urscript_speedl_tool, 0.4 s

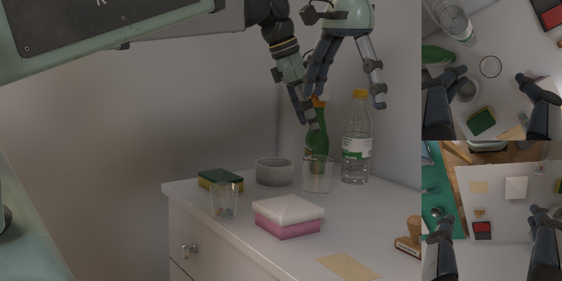R 205 114 800, 0 100 0, -47 0 88, 126, tips 0 -75 146, 12 74 147, -12 74 147. L 210 212 1073, 37 93 -2, -4 0 -100, 84, tips 0 51 146, 12 -50 147, -12 -50 147. Camera 373, 0 23 97, 100 0 0

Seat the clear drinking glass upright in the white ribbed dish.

speedl(in_tool([0.000, 0.000, 0.000, 0.00, 0.00, 0.00]), a=5) # right
rq_move(0) # right
set_thumb([0.000, 0.000, 0.000]) # right
set_index([0.000, 0.000, 0.000]) # right
set_middle([0.000, 0.000, 0.000]) # right
speedl(in_tool([0.001, 0.001, 0.001, 0.00, 0.00, 0.00]), a=5) # left
rq_move(85) # left
set_thumb([0.000, 0.000, 0.000]) # left
set_index([0.000, 0.000, 0.000]) # left
set_middle([0.000, 0.000, 0.000]) # left
